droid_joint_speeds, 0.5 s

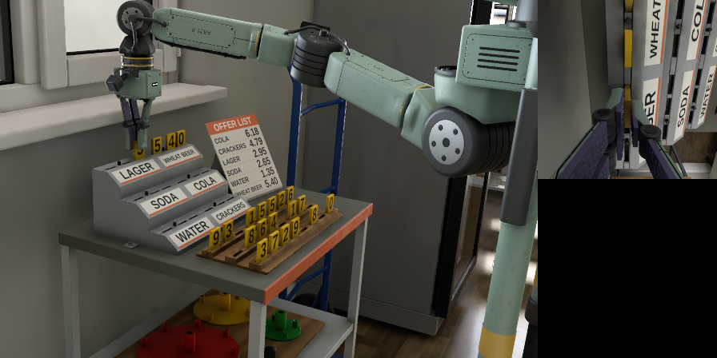R joints 19 104 -90 54 -78 98 -64, 876 97 173, -1 0 -100, -99 -17 1, 5. Torso joints 619. Base. Camera -98 968 485, 57 -77 -28, -80 -60 5

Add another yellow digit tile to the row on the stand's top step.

[-0.01, 0.00, 0.00, -0.01, 0.00, 0.01, -0.01, 0.87, 0.000, 0.000, 0.000, 0.000]
